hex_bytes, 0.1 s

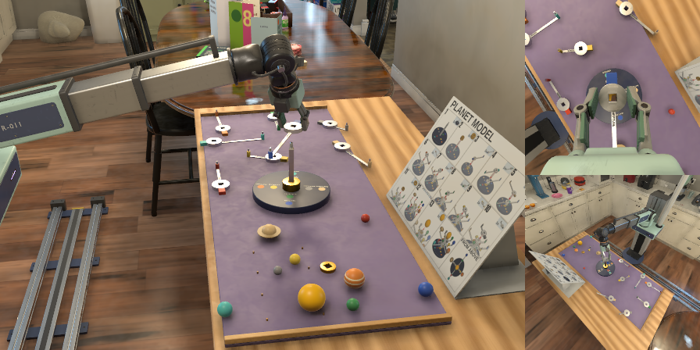R 65 618 1446, 17 88 44, 93 -1 -36, 47. Camera 819, -1 47 88, 100 2 0

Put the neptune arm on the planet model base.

7BC7FD80E85680475D9D8
